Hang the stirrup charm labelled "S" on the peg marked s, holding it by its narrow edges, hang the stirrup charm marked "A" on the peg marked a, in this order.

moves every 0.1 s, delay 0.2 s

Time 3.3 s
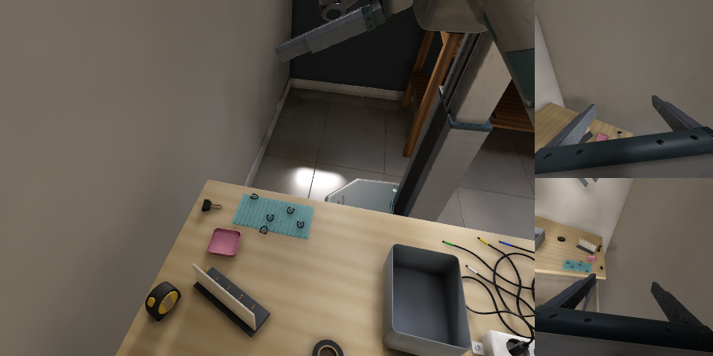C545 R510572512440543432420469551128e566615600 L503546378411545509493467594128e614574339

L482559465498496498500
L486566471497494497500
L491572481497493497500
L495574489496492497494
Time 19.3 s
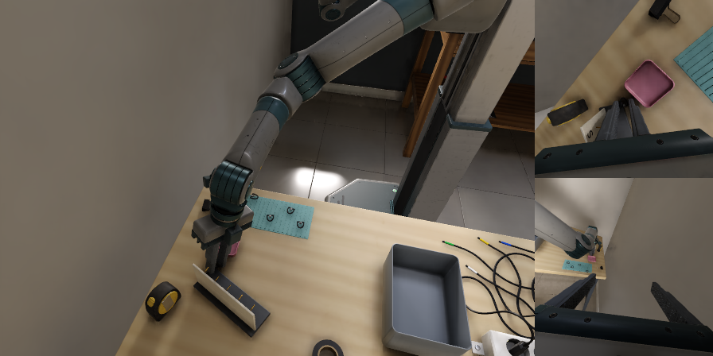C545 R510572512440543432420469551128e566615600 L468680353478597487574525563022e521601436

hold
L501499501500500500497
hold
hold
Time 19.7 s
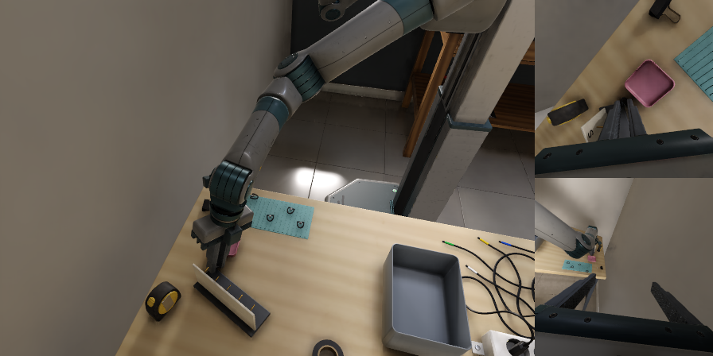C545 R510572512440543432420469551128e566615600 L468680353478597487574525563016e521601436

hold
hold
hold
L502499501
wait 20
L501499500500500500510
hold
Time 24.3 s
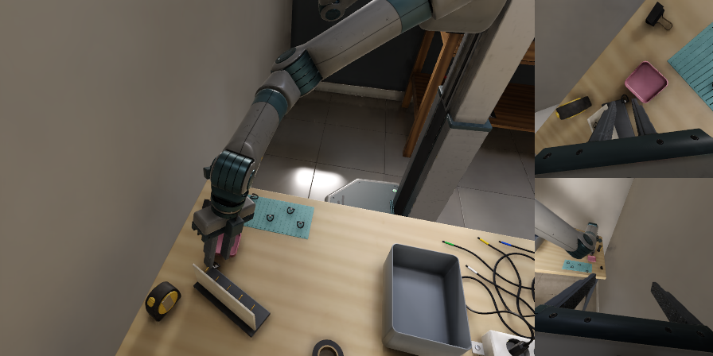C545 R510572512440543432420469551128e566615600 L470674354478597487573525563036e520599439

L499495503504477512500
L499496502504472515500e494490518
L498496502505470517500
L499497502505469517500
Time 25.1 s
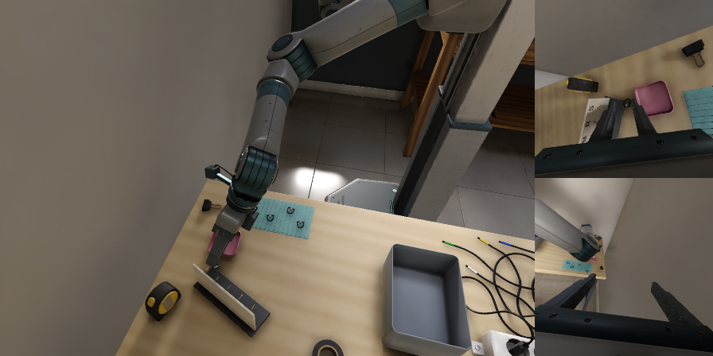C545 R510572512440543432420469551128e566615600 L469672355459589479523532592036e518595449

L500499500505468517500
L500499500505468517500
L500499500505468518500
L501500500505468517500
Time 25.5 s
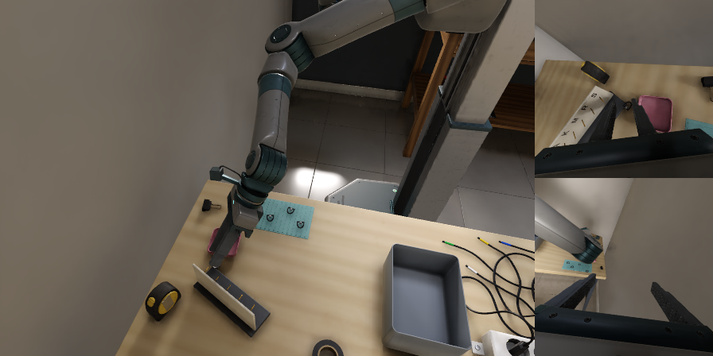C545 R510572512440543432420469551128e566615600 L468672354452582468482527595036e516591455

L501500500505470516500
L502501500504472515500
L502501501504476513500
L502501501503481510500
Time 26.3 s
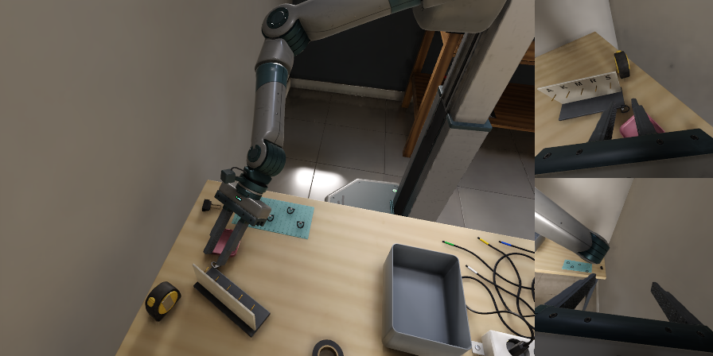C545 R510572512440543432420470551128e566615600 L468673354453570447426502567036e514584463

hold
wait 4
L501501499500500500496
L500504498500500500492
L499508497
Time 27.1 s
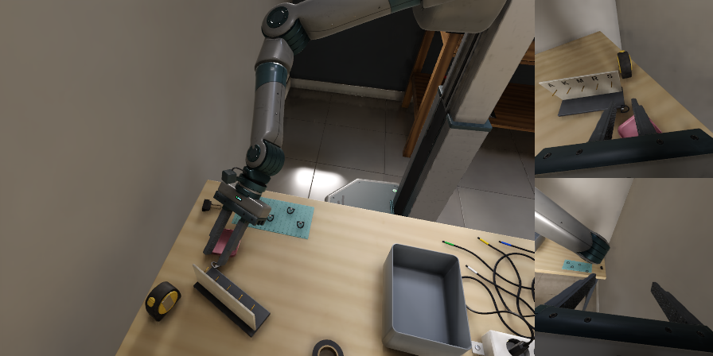C545 R510572512440543432420469551128e566615600 L468673354454569445423500564036e514584464

L498510497
L499510498
L500510499
L500508500
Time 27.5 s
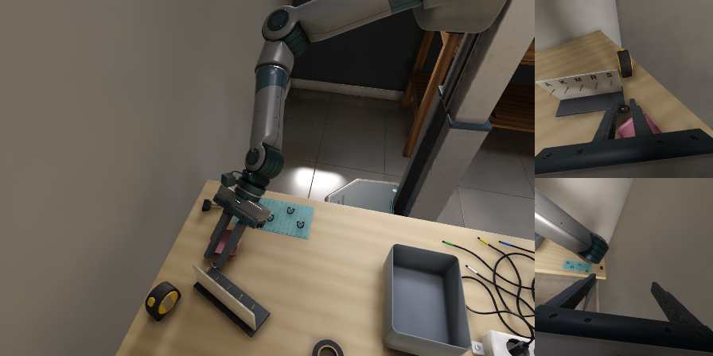C545 R510572512440543432420470551128e566615600 L467676353454569445423500564028e515585462

L501506500
L501504500
hold
hold
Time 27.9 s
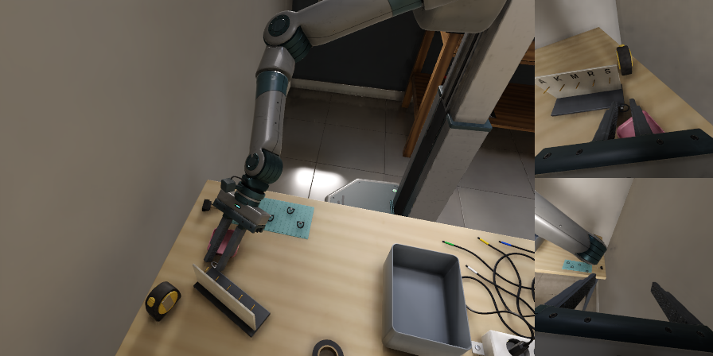C545 R510572512440543432420470551128e566615600 L467679353454569445423500564028e516588461

hold
L501500500500500500497
L501500500500500500496
L500499501
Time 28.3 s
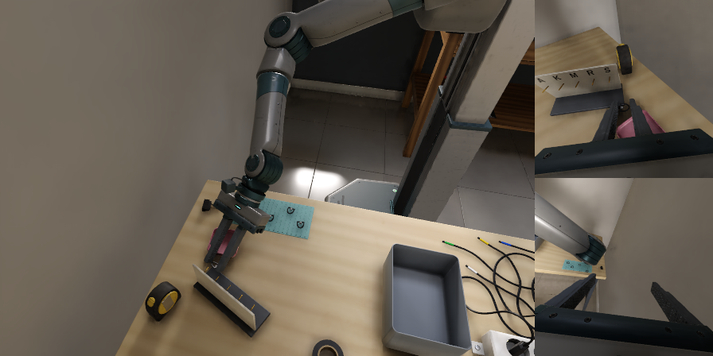C545 R510572512440543432420469551128e566615600 L467679353454569445423500564028e516588461

L500499501500500500497
hold
hold
hold
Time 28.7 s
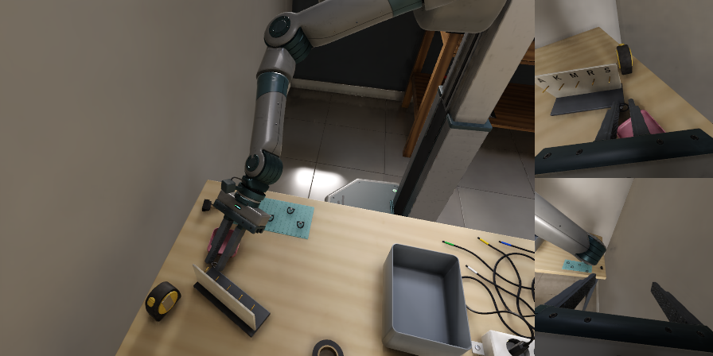C545 R510572512440543432420470551128e566615600 L467679353454569445423500564023e516588461

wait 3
L501497501
L502495501
L503490502
L504486503
L503486503
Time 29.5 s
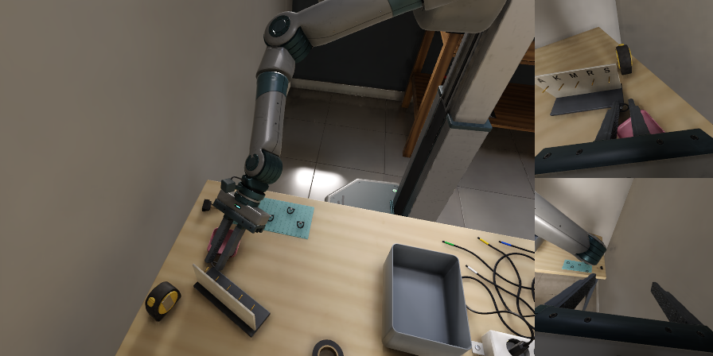C545 R510572512440543432420470551128e566615600 L467679353454569445423500564022e516588461

L503489502
L502493501
hold
hold
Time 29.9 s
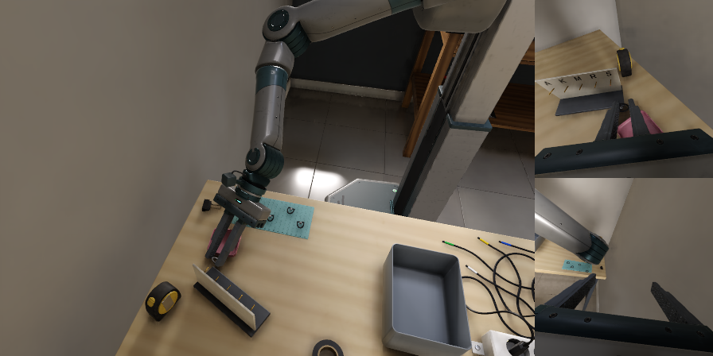C545 R510572512440543432420469551128e566615600 L468675354454569445423500564022e515585463

hold
L503499500500498500500
L506498499500496500500
L511498498500492500500
L517498497500488500500
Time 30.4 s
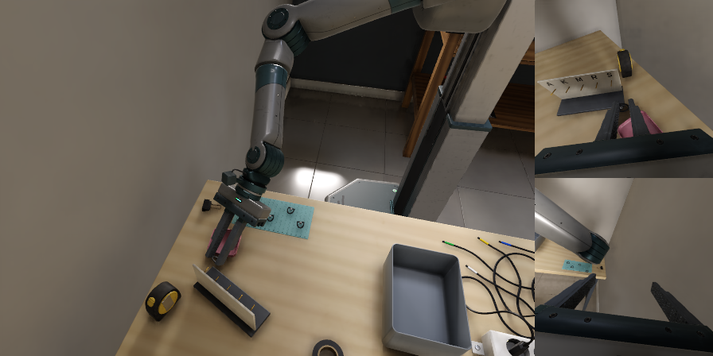C545 R510572512440543432420470551128e566615600 L468674354454569444423500564022e515585463

L523498496500485500500
L527499496500483500500
L528499495500481500500
L528501495500481500500
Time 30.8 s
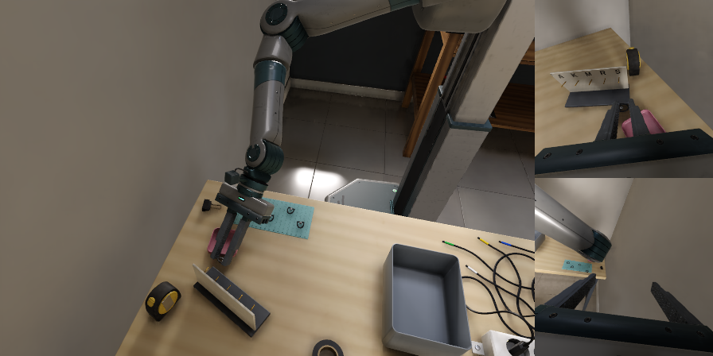C545 R510572512440543432420469551128e566615600 L472674353461569440416500555022e513581464

L526502495500482500500
L524505496500484500500
L521506496501486500500
L517507497501488500500
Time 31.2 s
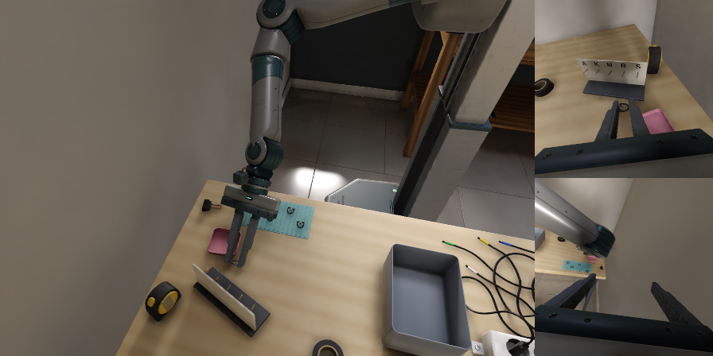C545 R510572512440543432420469551128e566615600 L481675351474569433407500536022e511576463

L513508497500490500500
L509508499500492500500
L506507500
hold
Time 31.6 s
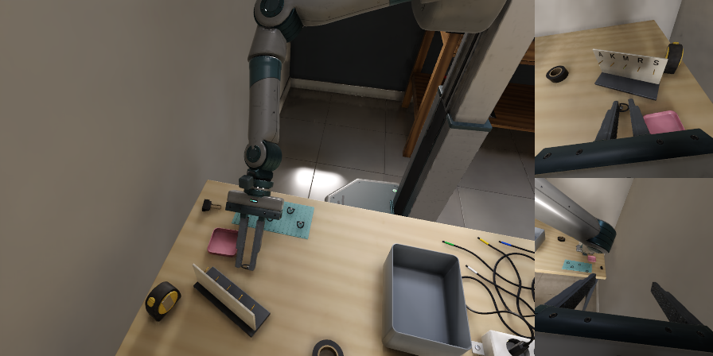C545 R510572512440543432420469551128e566615600 L487677350484569430402500522022e510574460

L502502500
hold
hold
hold
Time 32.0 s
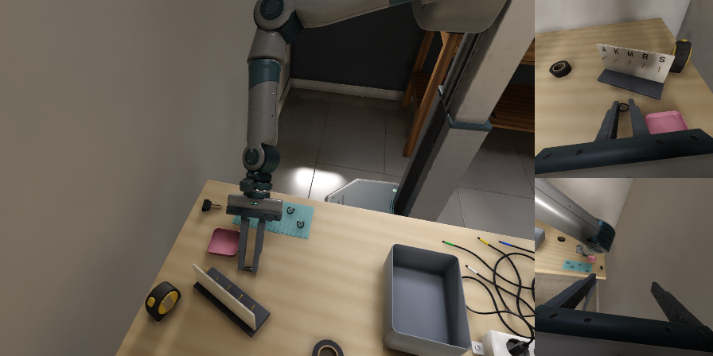C545 R510572512440543432420470551128e566615600 L488679350487569429402500518022e510575459

hold
L501499500500500500509
hold
hold
hold
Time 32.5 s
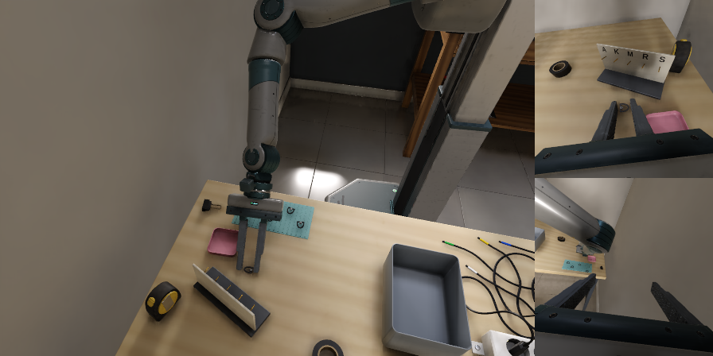C545 R510572512440543432420470551128e566615600 L488679350487569429402500518031e510575459

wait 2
L501495500500502500500
L501491500500504500500
L501488500500511499500
L500488500501519499500e509517515
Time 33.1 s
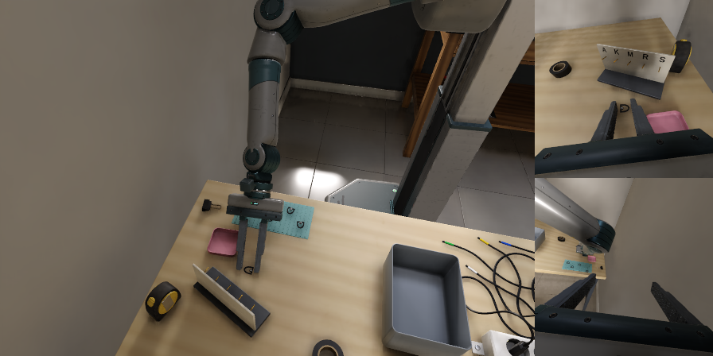C545 R510572512440543432420470551128e566615600 L488679350486569429402500519031e510575459

L501490500501528499500e517534518
L501491500501534499500e522546513
L500493501501538499500e525552504
L500494501501539499500
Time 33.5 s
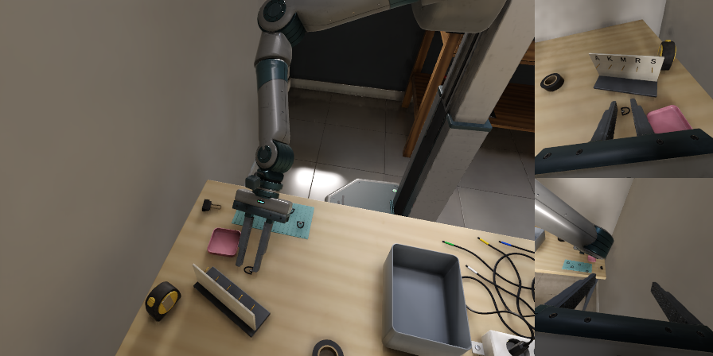C545 R510572512440543432420470551128e566615600 L488675350472570435408501540031e512579463

L500495502501540498500
L500496501501540499500
L500497501501541499500
L501498501501541499500
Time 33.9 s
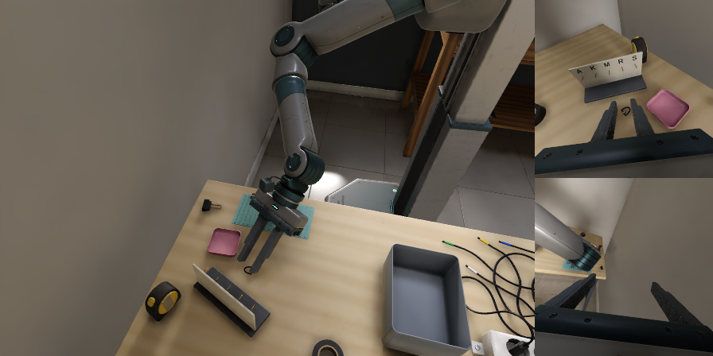C545 R510572512440543432420470551128e566615600 L488674350449572454434502575031e520595462

L502499502501541499500
L503500502501540499500
L502500502502538499500
L502501501502535499500
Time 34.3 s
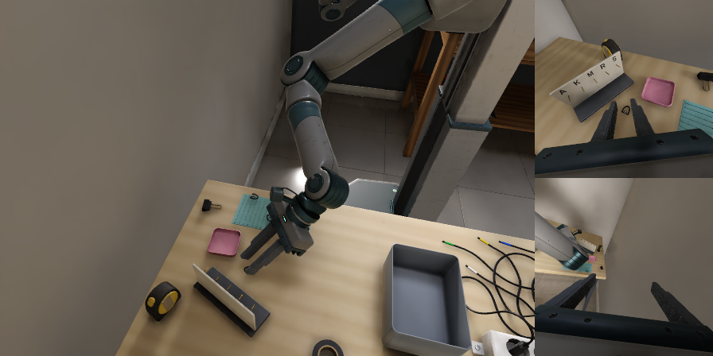C545 R510572512440543432420469551128e566615600 L488674351435574482475502597031e526608448

L503501501501530499500
L503501501501525500500
L502500502501518500500
L502500502501512500500
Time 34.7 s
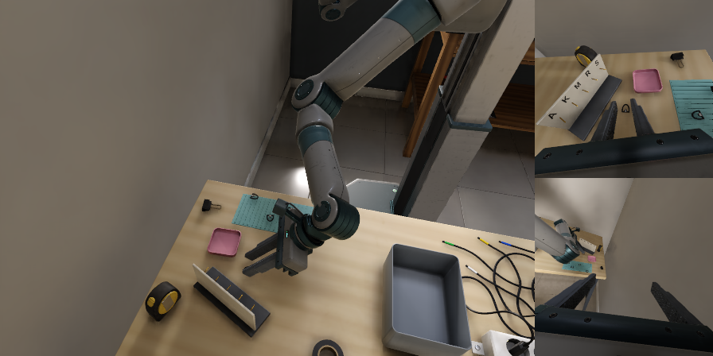C545 R510572512440543432420469551128e566615600 L488675351435576508513501599031e533615431

hold
hold
hold
hold
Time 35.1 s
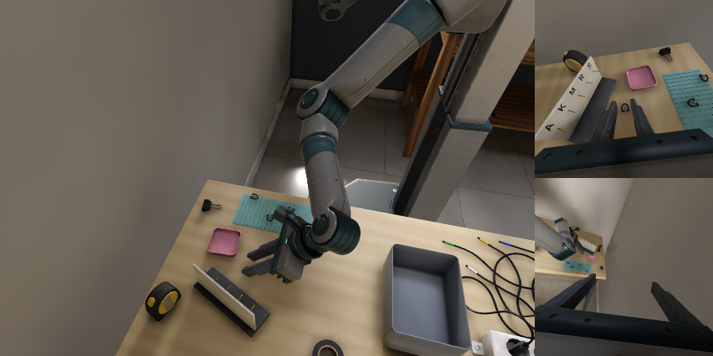C545 R510572512440543432420469551128e566615600 L489675351437576518526500596031e536616424

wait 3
L500500500500500500497
L499502501500500500494
L498505501
L498507502
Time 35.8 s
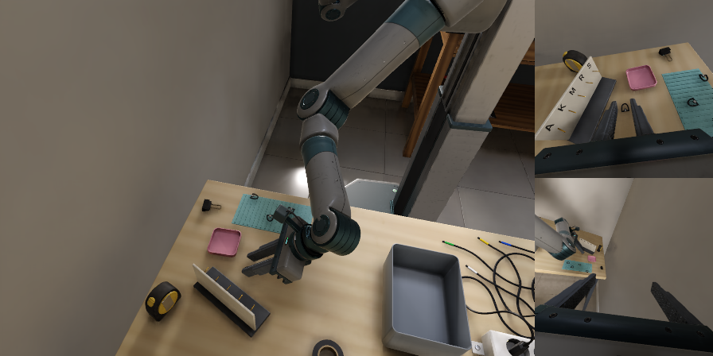C545 R510572512440543432420469551128e566615600 L489675351437575518527500596028e536616423

L499507502
L500506501
L501505501
L501504501
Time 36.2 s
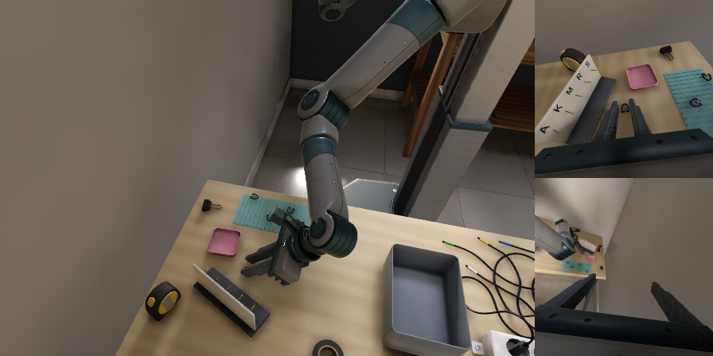C545 R510572512440543432420469551128e566615600 L488678351437576518527499596025e536617423

L501503501
hold
hold
hold
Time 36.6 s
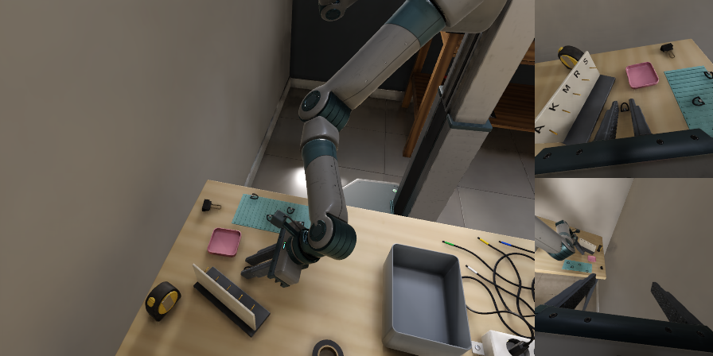C545 R510572512440543432420469551128e566615600 L488680351437576518527500596025e537617423

L501499500500499500497
L501499500500499500496
hold
L501499501500500500497
hold
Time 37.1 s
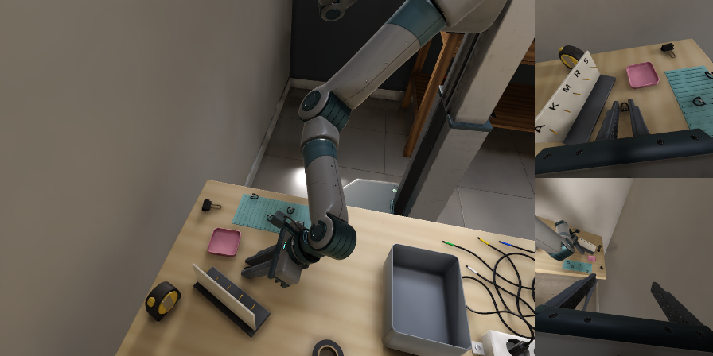C545 R510572512440543432420469551128e566615600 L488680351437575517526500597021e537617423

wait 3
L501497501
L502494501
L503488501
L505484500
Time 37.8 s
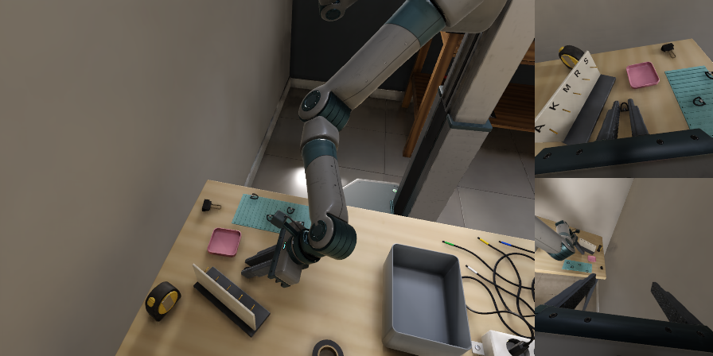C545 R510572512440543432420469551128e566615600 L488680351437575517526500597020e537617423

L505485500
L504488500
hold
hold
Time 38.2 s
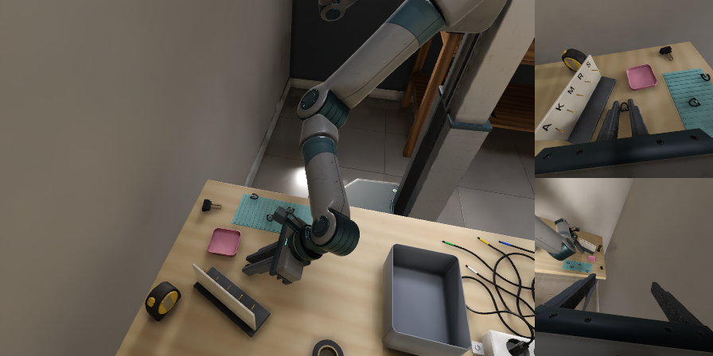C545 R510572512440543432420469551128e566615600 L488676351437575517526500597020e536616424

hold
L501498500
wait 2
L501498501498501501500
L501497501496502502500
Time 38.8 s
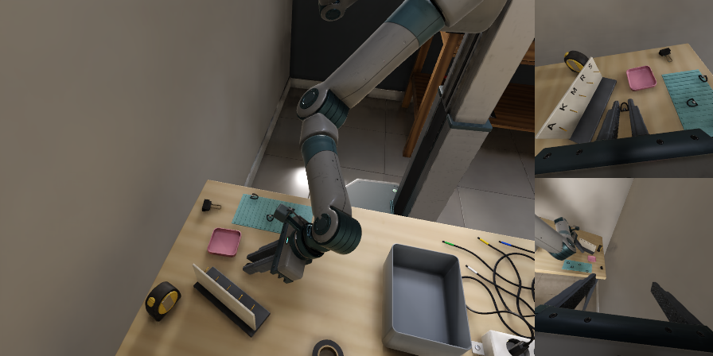C545 R510572512440543432420469551128e566615600 L489674351437575517526500597020e536616423

L501496502493504505500
L501494502490505507500
L500492502486505510500
L499491503484503513500
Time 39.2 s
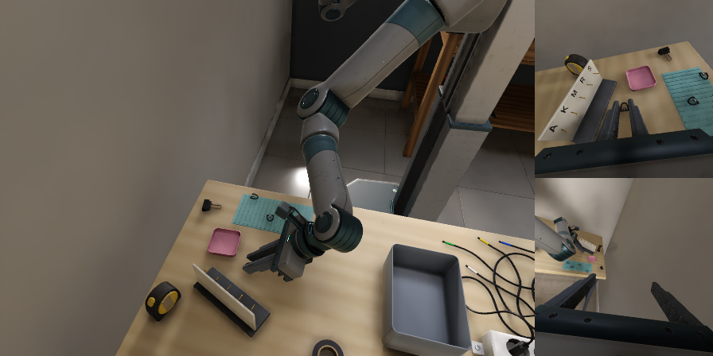C545 R510572512440543432420469551128e566615600 L489674351435574515529505596020e536617425

L498490503482498515500
L497489502483494515500
L496488502485488515500
L495488502488485515500
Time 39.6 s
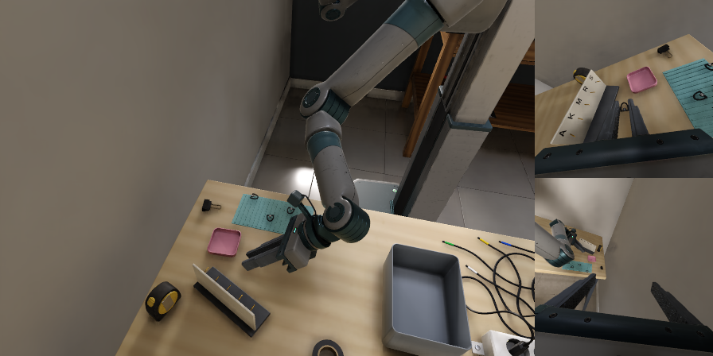C545 R510572512440543432420469551128e566615600 L488671352425566504528527592020e538620432

L494489502491482514500
L493489502494480514500
L492489502496479514500
L492490501499478514500
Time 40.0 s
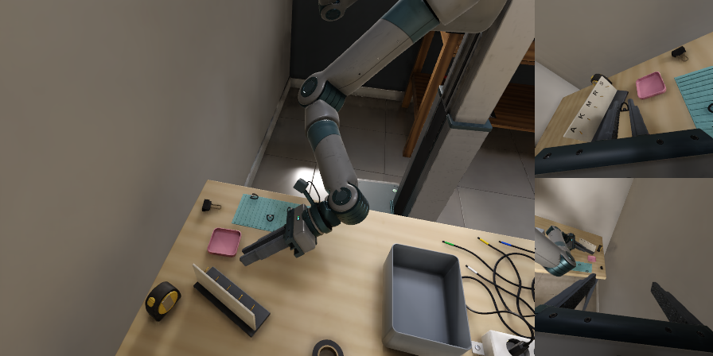C545 R510572512440543432420469551128e566615600 L486668352416552483507542591020e538620445

L492491501501478514500
L492491501503479514500
L491492501504479514500
L490492500506480515500
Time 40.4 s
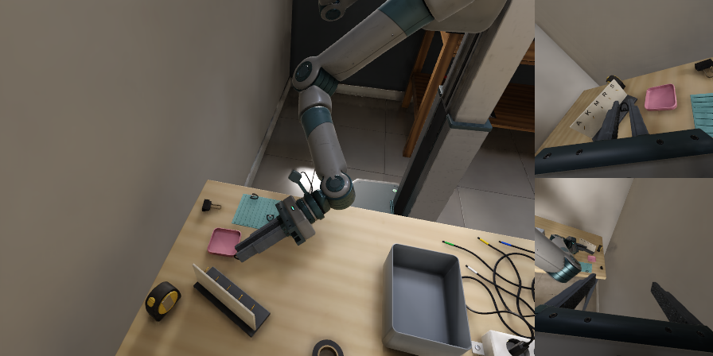C545 R510572512440543432420469551128e566615600 L483665352415539464482542589020e535616458

L489494500507481515500
L490495499508482516500e486480511
L489496499509484516500
L490497497510485516500
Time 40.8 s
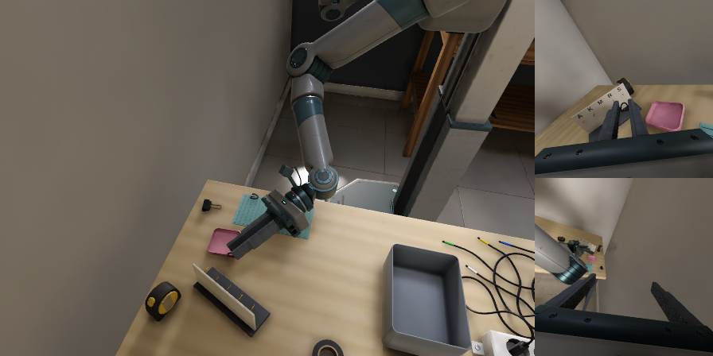C545 R510572512440543432420470551128e566615600 L479663352421527445453530583020e531609465

L490498496509487515500
L491499495509489514500
L490500495507492511500
L490501494505494508500
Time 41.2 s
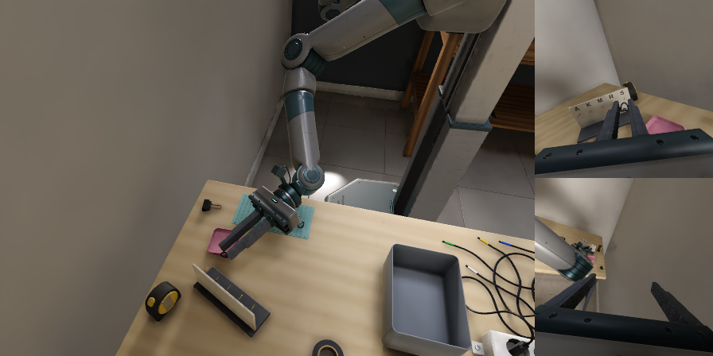C545 R510572512440543432420470551128e566615600 L475662352427520435436511576020e527604467

L491501494503497505500
L493501494
hold
L499500498
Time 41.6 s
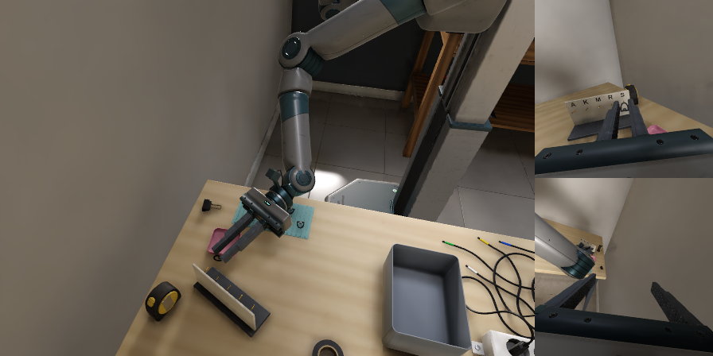C545 R510572512440543432420470551128e566615600 L472663350429517432431500572020e525602465

hold
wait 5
L500499499
L498499497
L496499495
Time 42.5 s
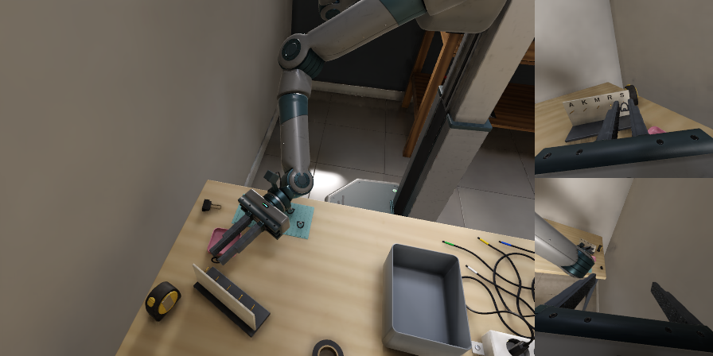C545 R510572512440543432420470551128e566615600 L471663349429517432431500572020e525602464

L494500493
L493501491
L493502491
L494503492
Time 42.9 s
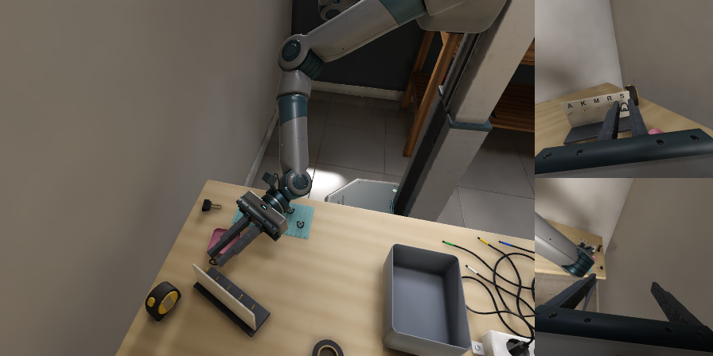C545 R510572512440543432420470551128e566615600 L469663348429517432431500572020e525603462

L496503493
L496504495
L497504496
L498503497
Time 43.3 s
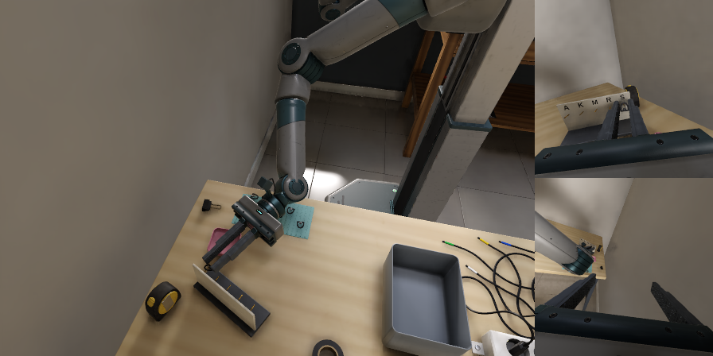C545 R510572512440543432420470551128e566615600 L467665345429517432431500572020e525603459

L498502497
hold
L499500498
Le498497497
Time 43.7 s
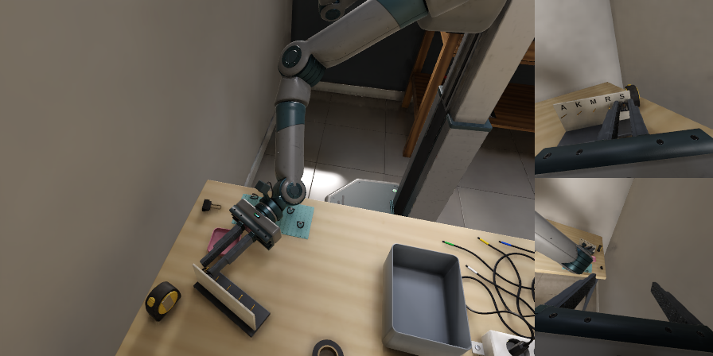C545 R510572512440543432420469551128e566615600 L466666344429517432431500572020e525604457

hold
hold
hold
L501498501500500500506
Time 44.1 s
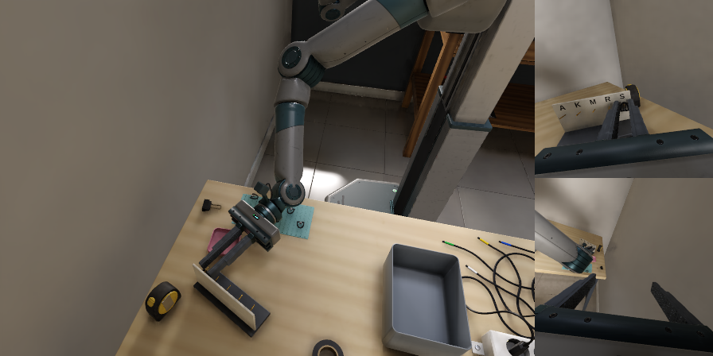C545 R510572512440543432420469551128e566615600 L465666343429517432431500572020e525604456

hold
hold
L501499500
hold
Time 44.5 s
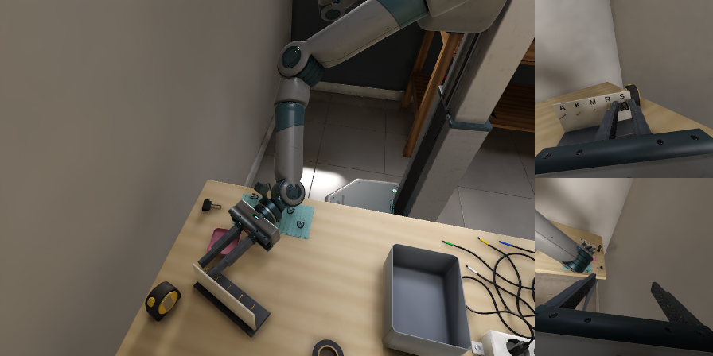C545 R510572512440543432420469551128e566615600 L465666343429517432431500572026e524604456

hold
hold
L504498503
L506498506
L509498511501501499500
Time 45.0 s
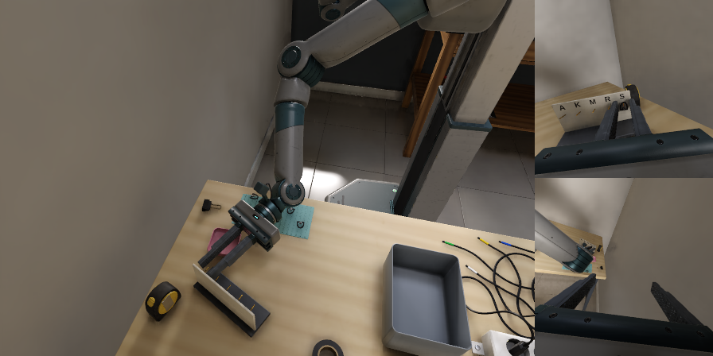C545 R510572512440543432420469551128e566615600 L465666343429517432431500572026e524604456

L510498515501503497500
L509500519503507492500
L506503524505511487500e493486513
L505504531506516482500e490482511
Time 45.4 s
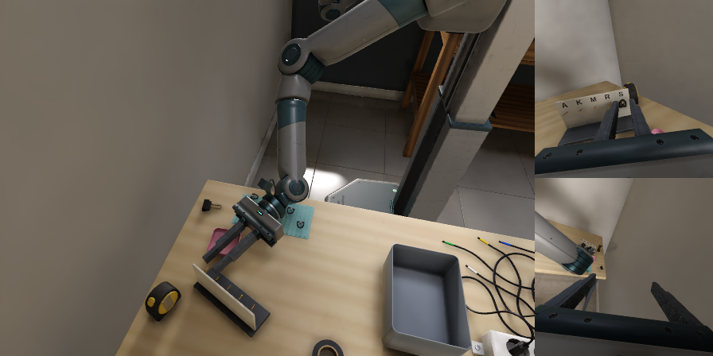C545 R510572512440543432420469551128e566615600 L468666347428520433432501573026e525603459

L507505537507519480500e489481510
L510505542507523479500e492484509
L511505546507525479503e494488507
L514504549507528481500e497493504
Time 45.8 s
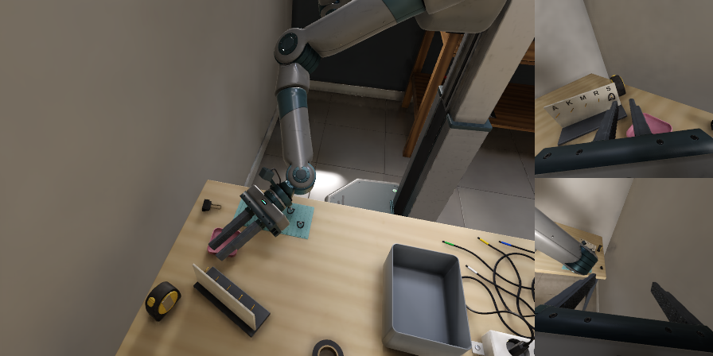C545 R510572512440543432420470551128e566615600 L469668357423538448447508584026e523599464

L516502551507529483500
L519501553507531485500
L522500555507532487500
L524500558506532489500
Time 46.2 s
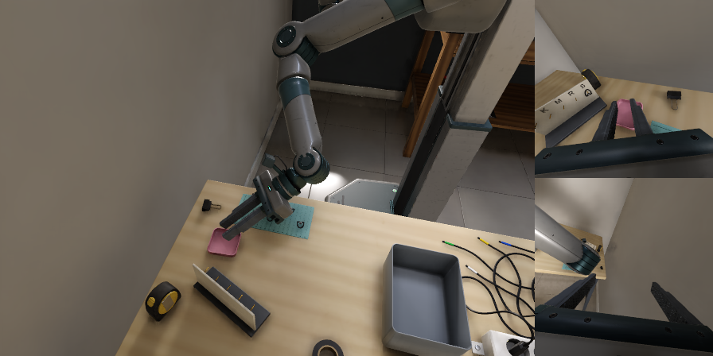C545 R510572512440543432420469551128e566615600 L474669373422557476477510597029e521596466

L526499559506532490503
L526501558504530491500
L525502554503527492500
L521505546502523494500
